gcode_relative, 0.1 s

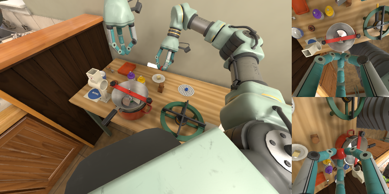R 496 -314 248, -27 40 -87, -2 91 42, 22, tips 0 -20 146, 17 10 146, -16 9 147. L 479 -114 395, 0 1 -100, -57 -82 -1, 2, tips 0 10 145, 7 -3 145, -8 -3 144. Base. Head -24 52. Camera 95 -34 599, 56 -25 -79, -41 -91 0

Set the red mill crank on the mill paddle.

T1 G91 G1 X-5.3 Y11.4 Z-0.1 A1.8 B3.3 C-1.3 S7.4
T2 G91 G1 X0.0 Y0.0 Z0.0 A0.0 B0.0 C0.0 S0.0
T2 M100 (thumb) 0.0 -6.1 -4.1
T2 M100 (index) -7.6 4.1 -6.1
T2 M100 (middle) 7.6 4.6 -6.1
